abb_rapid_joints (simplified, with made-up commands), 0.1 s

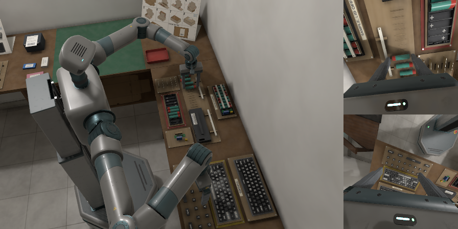R joints 44 100 -28 124 -74 100 -151, 356 -531 1050, 0 0 -100, 0 100 0, 128. L joints 83 32 -93 92 -96 83 -42, 645 165 833, 0 0 -100, -98 20 0, 76. Torso joints 666. Base. Camera 120 -959 2191, 20 57 -80, 93 -37 -4
T_ROB_R: MoveAbsJ [43.8,100.2,-27.5,123.9,-74.4,99.5,-150.8], v10, fine, tool0;
T_ROB_R: g_MoveTo 128.0;
T_ROB_L: MoveAbsJ [83.0,32.3,-92.8,91.9,-96.2,83.4,-41.6], v10, fine, tool0;
T_ROB_L: g_MoveTo 75.9;
Set_torso [666.4];
Set_base [0.0,0.0,0.0];

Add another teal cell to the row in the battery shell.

T_ROB_L: MoveAbsJ [83.0,32.2,-92.8,91.8,-96.2,83.5,-41.6], v20, fine, tool0;
T_ROB_L: g_MoveTo 51.9;
